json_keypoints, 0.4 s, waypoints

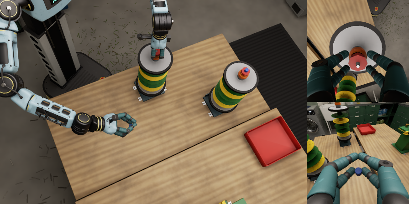R 662 -247 362, 65 62 -44, 69 -72 0, 0, tips 19 -6 130, 19 7 130, -19 15 131, -19 -13 131. L 560 82 424, 0 1 -100, -57 82 1, 36, tips 19 26 131, 19 -26 131, -19 -26 131, -19 26 131. Base. Camera 868 -558 1589, -14 34 -93, 82 57 8
{"right": {"points": [584.4, -322.1, 415.0, 655.2, -240.2, 362.5, 669.1, -254.6, 362.5], "thumb": [18.6, -6.0, 130.1], "index": [18.6, 7.2, 130.2], "middle": [-18.6, 14.7, 131.0], "ring": [-18.6, -12.9, 131.4]}, "left": {"points": [560.5, 81.1, 543.9, 543.8, 105.1, 424.1, 576.0, 58.8, 423.7], "thumb": [18.8, 26.2, 130.9], "index": [18.6, -26.4, 131.2], "middle": [-18.6, -26.2, 131.1], "ring": [-18.6, 26.5, 131.5]}, "base": [0.0, 0.0, 0.000]}

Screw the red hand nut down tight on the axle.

{"right": {"points": [584.3, -322.0, 415.0, 655.1, -240.0, 362.5, 668.9, -254.4, 362.5], "thumb": [18.6, -4.6, 129.6], "index": [18.6, 4.1, 129.2], "middle": [-18.6, 8.0, 129.1], "ring": [-18.6, -6.9, 129.3]}, "left": {"points": [560.4, 82.5, 543.8, 532.0, 81.3, 423.9, 588.1, 83.8, 423.8], "thumb": [18.8, 26.4, 130.5], "index": [18.6, -26.3, 131.3], "middle": [-18.6, -26.4, 130.9], "ring": [-18.6, 26.4, 131.5]}, "base": [0.1, 0.1, 0.000]}
